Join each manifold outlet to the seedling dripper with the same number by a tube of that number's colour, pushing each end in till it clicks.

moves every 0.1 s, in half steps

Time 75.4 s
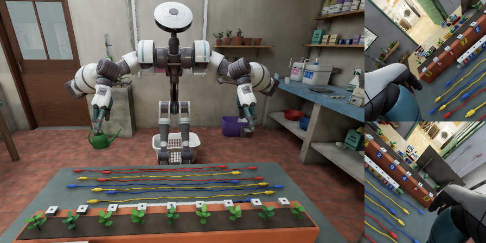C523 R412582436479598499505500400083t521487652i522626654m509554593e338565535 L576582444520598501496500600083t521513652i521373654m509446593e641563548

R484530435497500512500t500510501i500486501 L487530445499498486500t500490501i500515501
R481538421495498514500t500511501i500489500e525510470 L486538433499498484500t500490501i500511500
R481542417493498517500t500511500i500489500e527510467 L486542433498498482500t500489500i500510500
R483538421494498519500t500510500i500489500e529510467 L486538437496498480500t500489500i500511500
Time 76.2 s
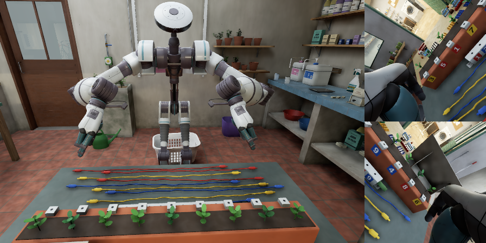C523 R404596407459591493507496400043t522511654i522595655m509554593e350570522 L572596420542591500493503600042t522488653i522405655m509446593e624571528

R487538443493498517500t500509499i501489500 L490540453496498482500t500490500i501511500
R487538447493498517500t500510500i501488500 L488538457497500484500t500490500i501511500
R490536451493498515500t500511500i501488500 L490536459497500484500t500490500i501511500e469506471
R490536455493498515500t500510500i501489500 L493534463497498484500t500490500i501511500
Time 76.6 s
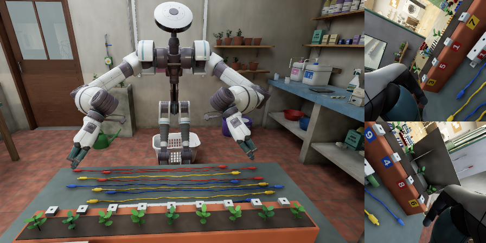C523 R401603395449585490508493401025t522523653i523581655m509554593e356572517 L571604411553585500492505600023t522476653i523418655m509446593e616574522

R490534457493498515500t500510500i501495500e520506482 L491536465497498484500t500489500i501505500
R490536459493498515500t500510500i500497500e521504484 L491536467499498484500t500489500i500504500
R493534463495498514500t500510500 L491534469499500484500t500488500
R493536466495498514500t500504500 L493532470497500484500t501490497i502513496m500500499
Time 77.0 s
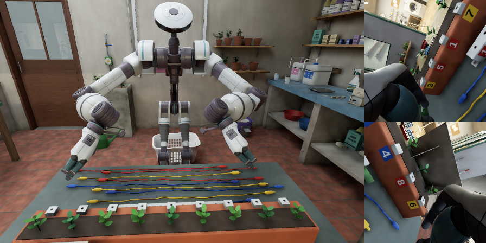C523 R398610387440579487510491401010t522535653i524575655m509554593e361574513 L569610403562579500491507599007t522463654i524425655m509446593e609575516

R493534468495498514500t501510497i502487496m500500498 L496536474497500486500t500500499i500501500m500500501
R495534472495498514500t500501500i500499500m499500500 L494534476497498486500t499500500m500500501
R496532474495498512500t500503500m500500501 L494532478499498486500t500492498i501505498m500500499
R496534476495498512500t499500501m500500501 L492532481499500486500t503474491i505524489m500501496
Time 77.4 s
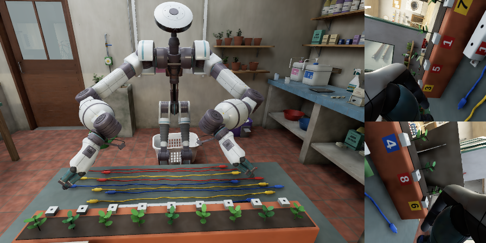C523 R397616381434573485511489401001t522540652i525569654m508554592e366576511 L569616399569573500490510599004t521460653i524427655m509446593e603578512

R494534478495498512500t500503499i501498499 L494532482499500486500t500501501i500497501m500500499
R496530480495498512500t501519494i503480493m500500497 L497532484497498486500t500502501i498496502
R499530484495498512500t500501500i500502500m500500499 L497532486497498488500t499506502i495493502m500500497
R499530484495500512500t499497502i499507502m500500501 L495530488499500488500t499504501i497495501m500500501
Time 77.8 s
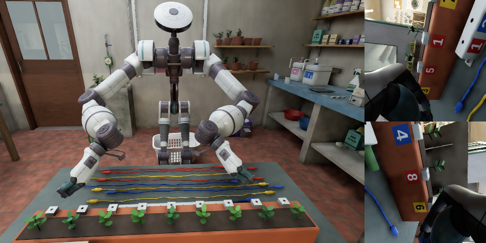C523 R396623376427566482513487402000t522548651i525565652m508554591e370579509 L568623395576565500490512599000t522455652i525431654m509446591e597580510

R497530486497500512500m500500502 L497530488499500488500e477504488
R499530488497498512500m500500501 L497530488499498488500i499496501e477504488
R497530492497498512500 L497528490499498488500e477506490
R497530492495498510500 L495528494499500488500
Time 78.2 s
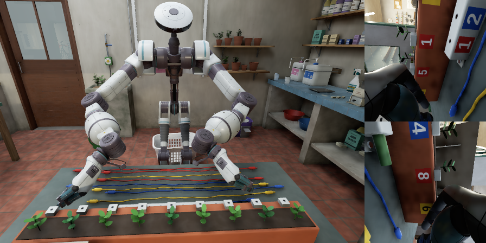C523 R395629373422559480515487402003t521541653i524574655m508554593e374582508 L568629393581558500490513599002t521458653i524426655m509446592e591581507

R499526492495498510500e514504495 L497526494497500488500
R499526494497500510500 L498526496497500490500
R500524496499500506500 L500528496499500494500
R500526498 L498526498
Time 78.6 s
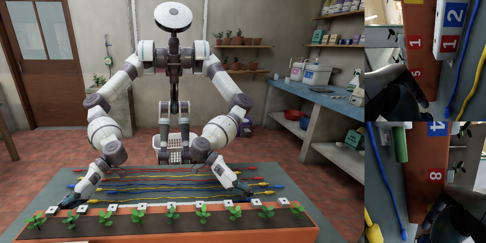C523 R395634372418553479516485402003t521541653i524574655m508554593e377583507 L568635392585552500491515599002t521458653i524426655m509446592e587583507

R500524498 L498524498
R500520498 L500520498
R500512500 L502514500
R500504500
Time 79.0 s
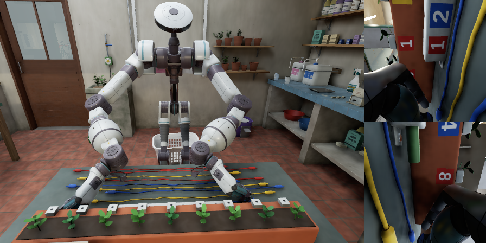C523 R395638372418553478516485402003t521541653i524574655m508554593e379585507 L567639391585552500491515599002t521458653i524426655m509446592e585585507

hold
hold
hold
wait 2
R498500498
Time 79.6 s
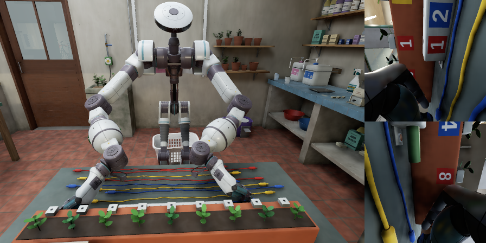C523 R395638372418553478516485402003t521541653i524574655m508554593e379585507 L568639391585553500491515599002t521458653i524426655m509446592e586585507

hold
hold
hold
R502518504 L496518500500498498500
R505536506500498500500 L494534501
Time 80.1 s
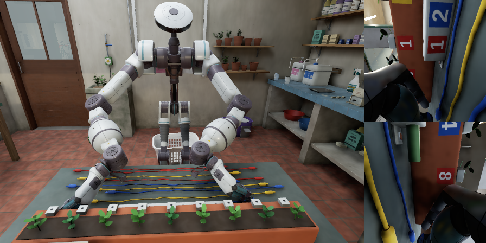C523 R394639372418553478516485402003t521541653i524574655m508554593e379585507 L568640391585552500491515598002t521458653i524426655m509446592e585585507

R504542504 L494540501
R502528500 L498526500
R502512500 L500514500
Rt502500500
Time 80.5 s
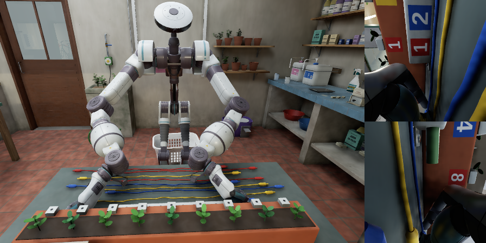C523 R395645372418553478517485403002t519542653i524574655m508554593e381587507 L567645392586552501490515598001t519457652i524426655m509446592e582588507

Lt502501501
Rt504499500 Lt503502501
hold
Rt504501500i500499500 Lt503500501i500501500
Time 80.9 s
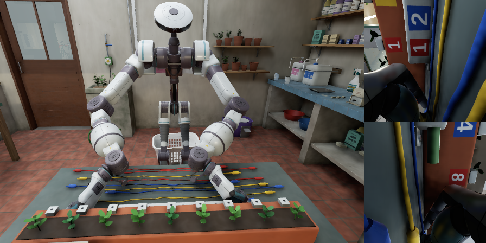C523 R395645372418553478517485403002t518543653i524574655m508554593e381587507 L567646392586552501490515598001t519457653i524426655m509446592e581588507

R500506500t503504501i500495500 L502506500t503497501i501505500
R500508498 L502508500t503496500
R500510498t503504500i501495500 Lt503495500i501505500
Rt504507498i501493498m500500499 Lt503495500i500502500
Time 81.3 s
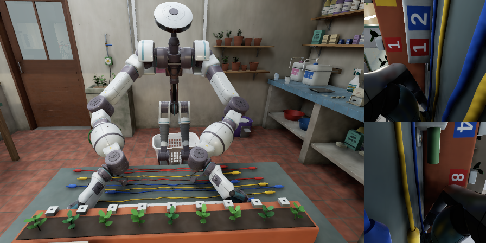C523 R395645372418553478517485403000t518544654i524572656m508554593e381587507 L567646392586552501490515598000t519455653i524429655m509446592e581588507

Rm500500498 Lt503499500
R500508498t503507498i501492497m500500497 Lt503495498i501507497m500500499
R500502500 L504500498t504493498i502509497m500500498
R500492500 L504490498e512490497
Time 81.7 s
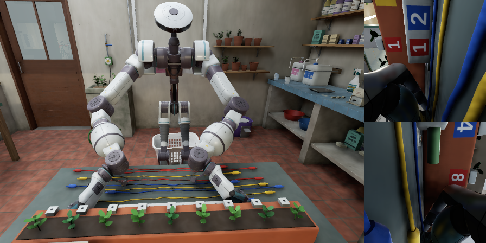C523 R395645372418553477517485403000t519548652i524571655m508554590e381588507 L567646392586552500490515598000t519453653i524430655m509446592e582588507

R500474500e486486497 L502472500t503494499m500500498e516484495
R500460498t502505499m500500499e484480495 L502458500e518480496
R500466498 L500468500
R498492502 L500490502m500500499
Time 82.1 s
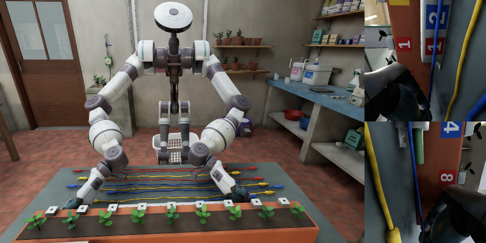C523 R395639372418553477517485403000t520547653i524570655m508554590e379585507 L567639392585552500491515598000t520453653i525431655m509446590e585585506

Rm500500499
Ri501494499 Lm500500498
R500500500m500500499
hold
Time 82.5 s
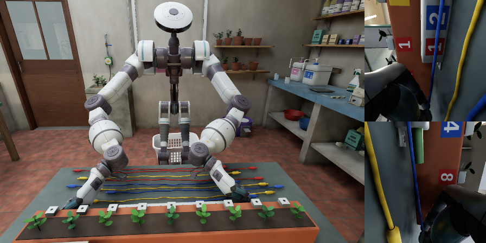C523 R395639372418553478517485403000t520547653i524569655m508555589e379585507 L567640391586552501490515598000t520453653i525431655m509446588e584585506

hold
hold
hold
R500476502 L498478502500500502500
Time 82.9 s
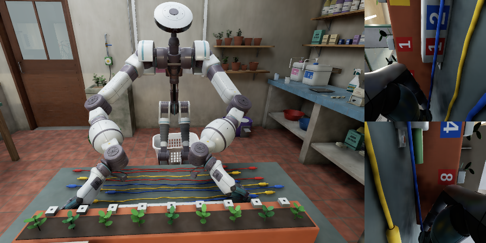C523 R395639372418553478517485403000t520547653i525569655m508555588e378585507 L567639392586552501490515598000t520453653i525431655m509446588e584585506

R503448506498500498500 L497450506498500504500
R505418512493500493500 L495418512493500507500
R506412520487500485500e453478518 L496410520485500511500e545478512
R504422526478500482500e448484529 L492420525475500514500e550484520
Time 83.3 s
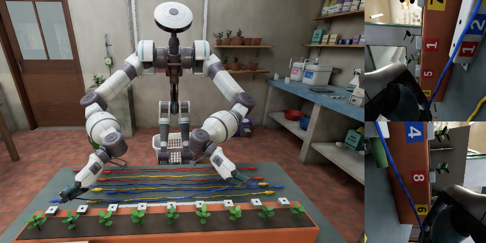C523 R396623375422557474516477404000t520547653i525569655m508554588e372581509 L565623394582557496490522597000t520453653i525431655m509446588e591582508

R504440526472498478500 L492438525469500517500
R508460523472498474500 L486456523470502521500m500500501
R510462519473496472500 L480456518470502525500
R513460515475496470500 L471454515470504525500
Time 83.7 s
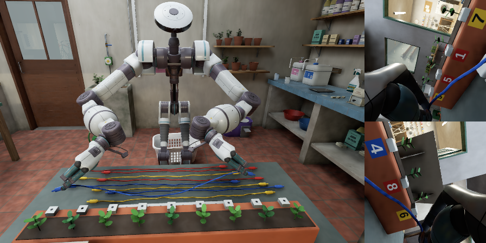C523 R399614379435564460512457411000t520547653i525569655m508555588e363581517 L561613398572567481486540590000t520453653i525431655m509446589e600582513

R515460515475496470500 L463454511470504525500e518506516
R521458508475494470500m500500501 L457450508470506527500e511504511
R523462506477492470500 L452450504472506527500e507506509
R520466504481492468500 L454456502476508528500
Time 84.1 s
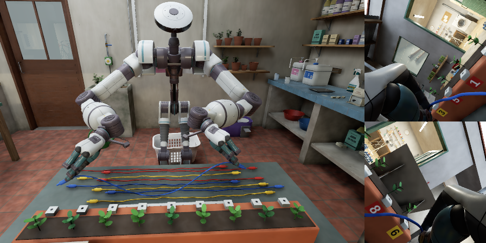C523 R404605380452569446504441420000t520547653i525569655m508554589e358583523 L552603399557574464481555581000t520453653i525431655m509446589e603583516

R520472504485492465500e480502522 L454464498479510530500
R522474504485490465500e482502522 L453468494481510530500
R524478504485490465500m500500499e486506523 L449472493481510530500
R528478503489490463500 L441472487483512532500
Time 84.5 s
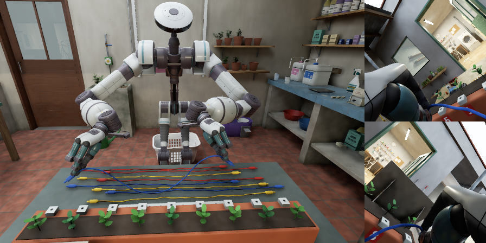C523 R409600381474573437493433426000t520547653i525569655m508555589e355584527 L540597397537578450474561575000t520453653i525431655m509446589e602586518

R532478503495490462500 L432474484487512533500
R539480505499488462500 L424476481491512535500m500500499e471514489
R542482502499488462500 L418480477493512535500e464512483
R547484504501490464500 L411480472493512535500e454514480
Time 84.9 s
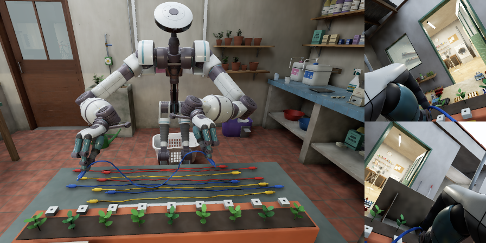C523 R419596381499575434481435426000t520547653i525569655m508554588e354585529 L523592392513581443465558574000t520453653i525431655m509446588e596589516

R551484503503492466500 L405484470495512533500e446516477
R554484501503492468500 L403484467495510529500e437512474
R554488499503492472500 L404488462496508526500m500500501e431508470
R550488498512494473500 L406486458505508528500e427498464
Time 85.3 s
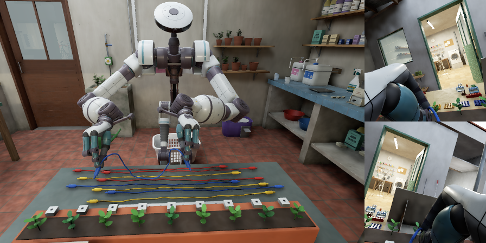C523 R429593382517575436473442424000t520547653i525569655m508554588e357587528 L505589386494580440459553575000t520453653i525431655m509446588e583591510

R548490494522496472500 L412488456515508529500e426490460
R543488488526496472500 L421488453519506528500e426482458
R539492486528496471500 L431494452521504528500e430480462
R533494485530498473500 L443494449521504528500
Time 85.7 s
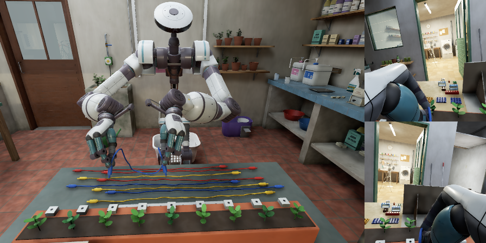C523 R439592380534579450465461415000t520547653i525569655m508554588e360584521 L487588377475584451453534582000t520453653i525431655m509446589e568588502

R529498483530500473500 L451498448523504528500
R526508480532502475500 L459504445524502526500
R524524478532502481500 L461514445528500522500
R522554478535502489500m500500501e538486458 L463530447531498513500
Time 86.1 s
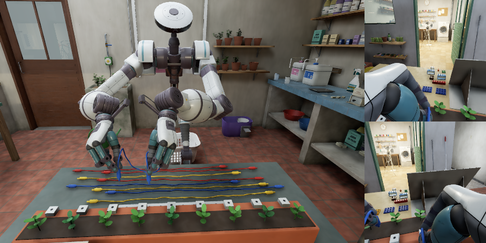C523 R445593377548581468460488409000t520547653i525569655m508554588e367582513 L477588367459585467451510586000t521453653i525431655m509446589e554582495

R518584480534500497500 L468546455531498507500
R513604487524500502500 L477558468522500502500
R509604493 L488560481512500499500
R504592500 L499552492e488502501
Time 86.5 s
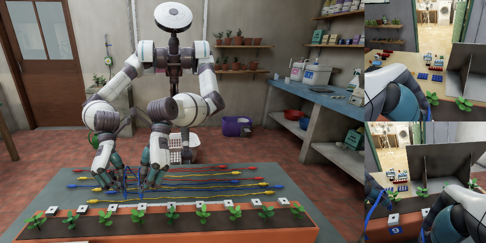C523 R449616375549585483460505408000t520547653i525569655m508554589e375584509 L471601360456588481450494587000t521453653i525431655m509446589e541575491

R500564500500502500500 L500536498
R500534500 L502518500
R500514500500500500500 L502510502
L502502500
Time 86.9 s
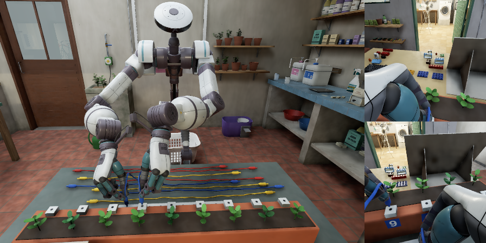C523 R449622375549585483460505409000t520547653i525569655m508554589e376587510 L471604360457588481450494586000t521453653i525431655m509446589e541576491

Rm500500499
Lm500500499
hold
R500502500502500504500 L500502500502500502500
R502508500507500509500 L502508498508500503500
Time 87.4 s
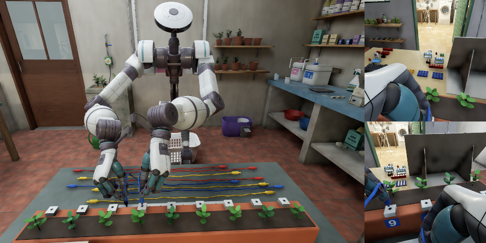C523 R448623375548586483460505409000t520547653i525569655m508554588e376587510 L471605360456588482450493586000t521453653i525431655m509446588e541576491

R502510498507500509500 L502512498509500505500
R500512498e505492491 L500514498
R498516500e500496498 L500516500
R498512500 L498510500
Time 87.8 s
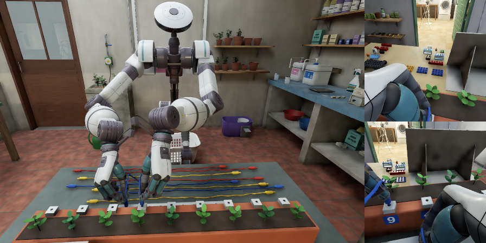C523 R449625374545588486459506409000t520547653i525568655m508554588e378585508 L471607359454588485450489586000t521453653i525431655m509446588e540575491

R498510502 L500510502
Ri501495498
hold
L500508498
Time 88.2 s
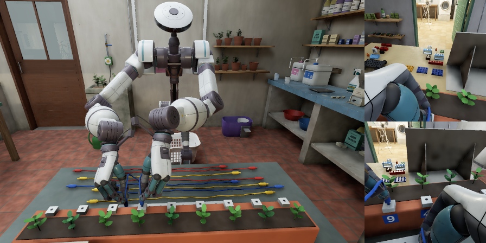C523 R448626375545588485459506409000t521547653i525569655m508554588e378586509 L471608360454587484450490586000t521453653i525432655m509446588e540576491

Lm500500501
R500510498 L500510498
R500516496m500500501 L500516498
R502518496 L500520496
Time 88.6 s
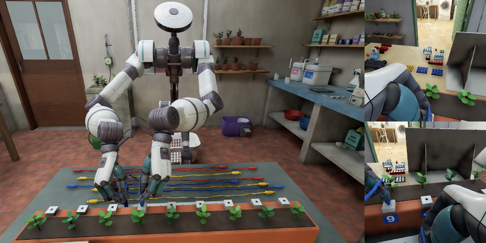C523 R448626375545588485459506409000t521547653i525569655m508554589e378586509 L471608360454587484450490586000t521453653i525432655m509446589e540576491

hold
hold
L500512498
hold
R498512498
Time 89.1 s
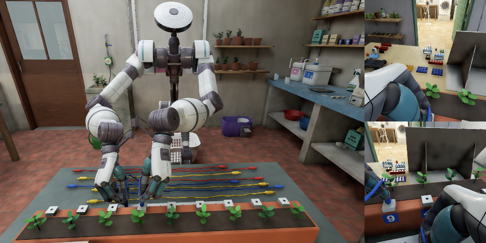C523 R449627374545588485459505409000t521547653i525568655m508554589e378586508 L471609360454587484450490586000t521453653i525432655m509446589e539576491

R498514498 L500514498
R498518498 L500518498
R498524498 L500524498
R498528496 L502530498
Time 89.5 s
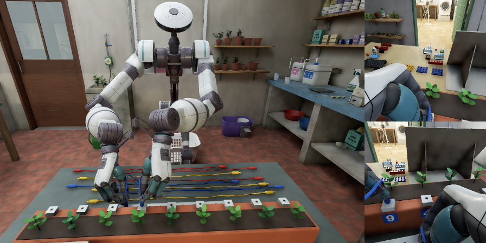C523 R448627374545588485459505409000t522547653i525568655m508554589e378586509 L471609360454587484450490586000t521453653i525432654m509446589e539576491

R498534496 L502536496
R500538496 L502540496
R500542496 L499544494504500498500
R501538494 L499546494
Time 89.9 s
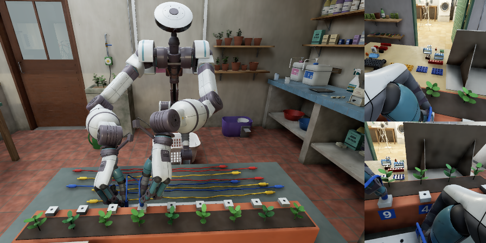C523 R447630375545588485459505409000t521548653i525568654m508554589e379587509 L472610360454587483451490586000t523455654i526432654m509446589e539577492

hold
R507498493 L498524498
R510484495 L496510498
R510474495 L494500499
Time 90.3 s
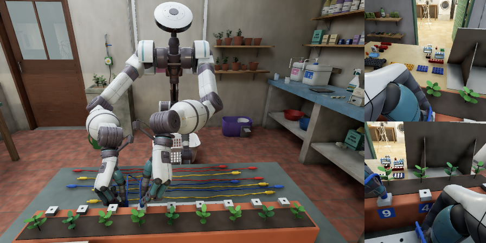C523 R447632375545588486459506409000t519549652i525568654m508554589e379588509 L472611360454587484451490586000t522456654i526432654m509446589e539577492

R508470497500500500500 L496492500
R506478499 L496492500
Rt504505499i501494498 L498494500
R504496500t503503499i500496499 Li500504499
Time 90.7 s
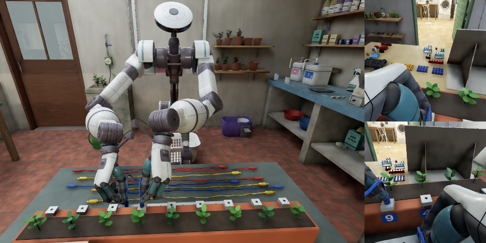C523 R448627374544588486459506409000t519550652i525566654m508554589e378587509 L472610360455588485450489586000t520452653i525433654m509446589e539576491

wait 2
R502502500t502501500i500498500
R502500500t502497501i499503500m500500502
R504498500501500506500t502492501i499508500m500500503
R506498497503500510500t502490501i499510500m500500503
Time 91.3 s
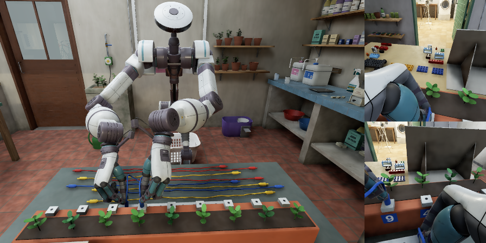C523 R448627374543589486459505409000t520548652i525568654m508554591e379586508 L471610359455588485450489586000t520452653i525433654m509446589e539576491

R508498497503500514500t501491501i499508501m500500502
R506498499503498514500t500496501
Rt500499500
R500500500500500504500
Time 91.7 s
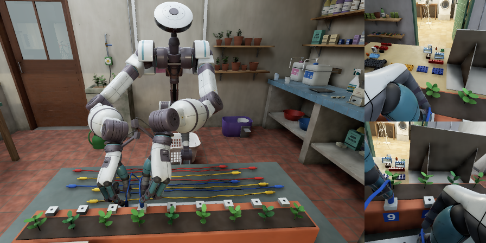C523 R449626374536592488460504409005t521540653i524576655m508554593e381584506 L472610359455588485450489586000t520452653i525433654m509446589e539576491

hold
hold
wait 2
R500502500 Lm500500499
R500504500
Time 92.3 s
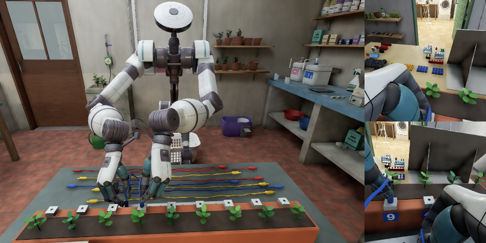C523 R449626374536593487459503409005t522540653i524576655m508554593e381584505 L472610359455588485450489586000t520452653i525433654m509446588e539576491

hold
hold
hold
R504502502t500501500i500498500
R508502501t500505500i501495500
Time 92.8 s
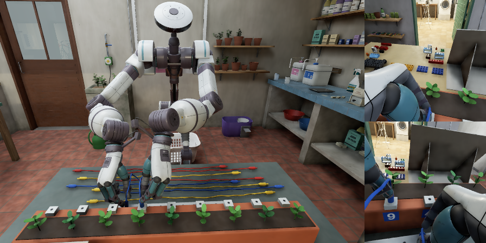C523 R450627374536593488459503409004t522541653i524575655m508554593e381585505 L472610359455588485450489586000t520452653i525433654m509446588e539576491

Ri501495500
Ri501494500
Rt500504500i500495500
Ri500494500
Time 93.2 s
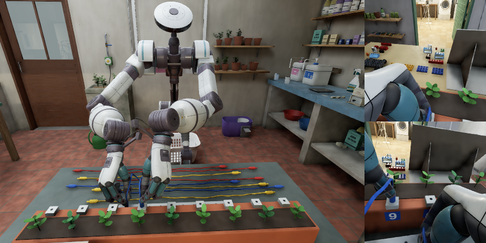C523 R450627374536593487459503409000t522545653i524570656m508554593e382585505 L472610359455588485450489586000t520452653i525433654m509446588e539576491

R496502500t500504500i500500499e494494499
R494504501t500507498i501491497m500500499
R494510501i501491497m500500498
R496514500m500500497
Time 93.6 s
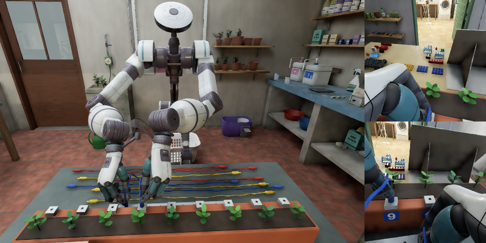C523 R450627374536593487459503409000t522546653i524569655m508554592e381584505 L472610360455588485450489586000t520452653i525433654m509446588e539576491

R498514500
Ri501492498
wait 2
R500516500
R500518500
R500524500
